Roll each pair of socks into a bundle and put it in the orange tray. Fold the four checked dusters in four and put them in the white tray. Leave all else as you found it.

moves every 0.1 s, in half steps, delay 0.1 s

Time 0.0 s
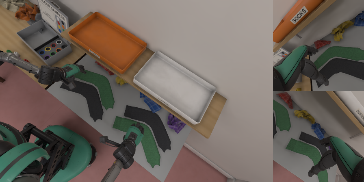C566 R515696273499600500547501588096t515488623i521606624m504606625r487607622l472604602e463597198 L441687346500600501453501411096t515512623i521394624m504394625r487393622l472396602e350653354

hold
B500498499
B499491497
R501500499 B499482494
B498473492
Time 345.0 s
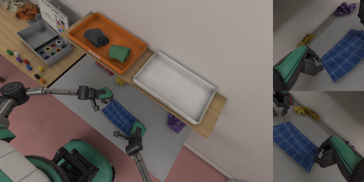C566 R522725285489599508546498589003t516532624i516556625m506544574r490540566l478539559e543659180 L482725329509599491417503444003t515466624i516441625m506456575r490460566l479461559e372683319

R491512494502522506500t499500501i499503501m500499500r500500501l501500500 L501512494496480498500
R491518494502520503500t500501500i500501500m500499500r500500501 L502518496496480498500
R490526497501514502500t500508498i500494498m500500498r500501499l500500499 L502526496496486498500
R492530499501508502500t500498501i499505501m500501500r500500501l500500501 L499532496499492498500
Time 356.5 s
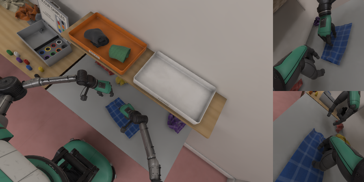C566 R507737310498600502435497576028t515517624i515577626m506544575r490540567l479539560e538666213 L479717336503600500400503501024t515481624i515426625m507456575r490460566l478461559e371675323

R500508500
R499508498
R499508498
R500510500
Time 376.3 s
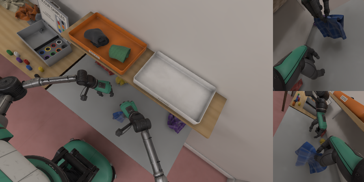C566 R507703305493599512452486587000t515537623i517553625m507545563r490543556l478542551e544653198 L479717336503600500400503501024t515481624i515426625m507456575r490460566l478461559e371675323

hold
hold
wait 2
E500492
E500471
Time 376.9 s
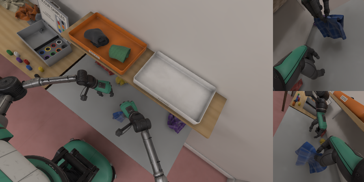C566 R507703305493599512452486587000t515537623i517553625m507545563r490543556l478542551e544653198 L479717336503600500400503501024t515481624i515426625m507456575r490460566l478461559e371675323

E500449
E500440
E500453
hold
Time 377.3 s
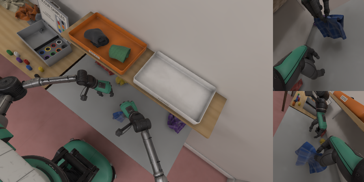C566 R507703305493599512452486587000t515537623i517553625m507545563r490543556l478542551e544653198 L479717336503600500400503501024t515481624i515426625m507456575r490460566l478461559e371675323

hold
hold
hold
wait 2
R501478494503508500500
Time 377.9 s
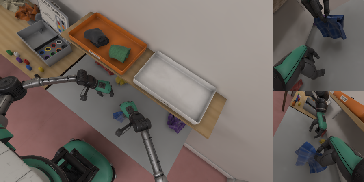C566 R507703305493599512452486587000t515537623i517553625m507545563r490543556l478542551e544653198 L479717336503600500400503501024t515481624i515426625m507456575r490460566l478461559e371675323

R505456489506514501500
R509436484508520501500
R509424481507526503500
R509418481507528503500
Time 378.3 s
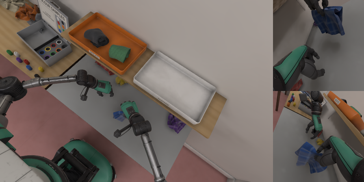C566 R508695304494598516461483590000t515537623i517553625m507545563r490543556l478542551e544650194 L479717336503600500400503501024t515481624i515426625m507456575r490460566l478461559e371675323

R510418483508526501500
R510418483510526503500e498472470
R507420483510528503500t503523491e498472472
R507420483508528501500e497474478
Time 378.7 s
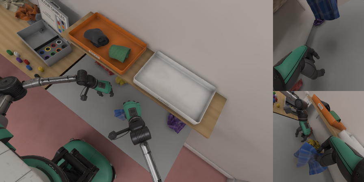C566 R510677300496597524480476595000t514537623i517553625m507545563r490543556l478542551e544645186 L479717336503600500400503501024t515481624i515426625m507456575r490460566l478461559e371675323

R507418483508526501500
R510418486508526501500
R510420490508526501500i505475488
R509418496509526499500
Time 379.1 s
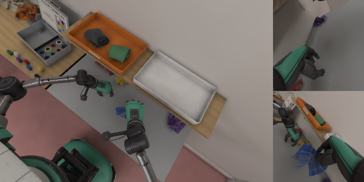C566 R512659297501595530500470595000t514538623i517554625m507545563r490543556l478542551e543640182 L479717336503600500400503501024t515481624i515426625m507456575r490460566l478461559e371675322

R510418500510526498500t504523490
R508418501510526498500i505475488e493464517
R508418501509524499500
R510418500508524497500
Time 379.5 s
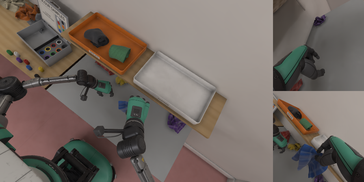C566 R515641297508593536519463591000t513538623i516553625m507545563r490543556l478542551e542634184 L479717336503600500400503501024t515481624i515426625m507456575r490460566l478461559e371675323

R511416502509526496500t505524490
R510420503510526498500i505475487
R511426509510524498500e485460528
R520442522508520497500
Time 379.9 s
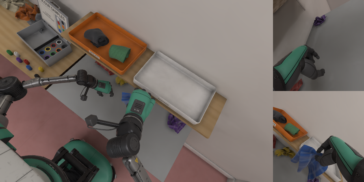C566 R517624297517590540535456583000t513538623i516553625m507545563r490543556l478542551e540626190 L479717336503600500400503501024t515481624i515426625m507456575r490460566l478461559e371675323

R530458535507518495500
R538478551507514495500
R544488562507510495500
R546494566505510497500e488490542
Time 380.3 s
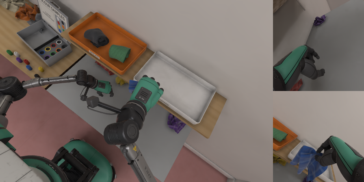C566 R523614303524588542543452576000t513538623i517553625m507545563r490543556l478542551e538621198 L479717336503600500400503501024t515481624i515426625m507456575r490460566l478461559e371675323

R546494566507510495500
R544492567508510494500
R545498568507510495500
R547504567505506497500
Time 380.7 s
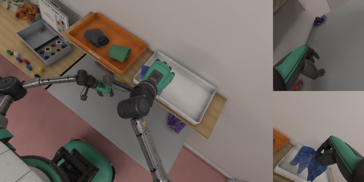C566 R534612319530585543548447570000t512538623i517553625m507545563r490543556l478542551e535619208 L479717336503600500400503501024t515481624i515426625m507456575r490460566l478461559e371675323

R547508567505502497500e485506542
R549510566505500497500e484506543
R548508564505498497500e482508544
R546508566505498497500e477506548
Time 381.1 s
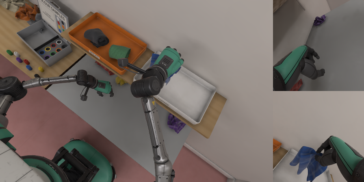C566 R544614332533584544549445567000t512538623i517553625m507545563r490543556l478542551e532620218 L479718336503600500400503501024t515481624i515426625m507456575r490460566l478461559e371675323

R546512566505500497500
R539508556
R530508543503500498500
R516502523
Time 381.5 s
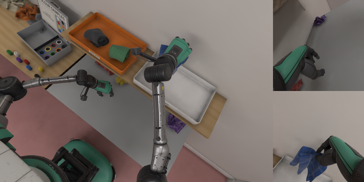C566 R555616347534582546548443566000t512538623i517553625m507545563r490543556l478542551e526622229 L479717336503600500400503501024t515481624i515426625m507456575r490460566l478461559e371675323

hold
hold
hold
hold
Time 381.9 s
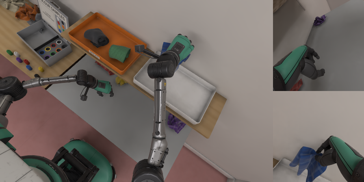C566 R557616350535581547548442566000t512538623i517553625m507545563r490543556l478542551e524622232 L479717336503600500400503501024t515481624i515426625m507456575r490460566l478461559e371675323

hold
hold
hold
hold
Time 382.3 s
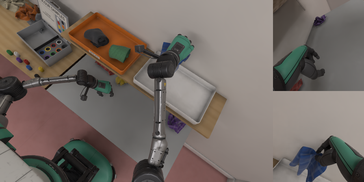C566 R557616350535581547548442566000t512538623i517553625m507545563r490543556l478542551e524623232 L479717336503600500400503501024t515481624i515426625m507456575r490460566l478461559e371675323

hold
hold
hold
hold
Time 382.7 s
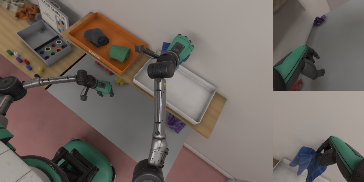C566 R557616350535581547548442566000t512538623i517553625m507545563r490543556l478542551e524623232 L479717336503600500400503501024t515481624i515426625m507456575r490460566l478461559e371675323

hold
hold
hold
hold
